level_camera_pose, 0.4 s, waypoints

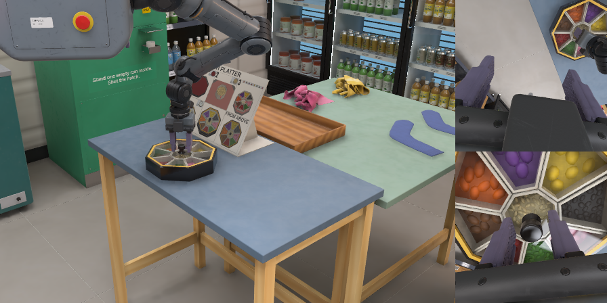R -161 755 1642, 0 100 0, 99 0 -12, 44. L -372 387 1636, 0 100 0, 100 0 10, 94. Base. Camera 1674, 0 42 91, 100 0 0
R460689661500600500599500488044 L407597659500600500600500510094 B500500500

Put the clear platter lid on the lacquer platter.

R460684661
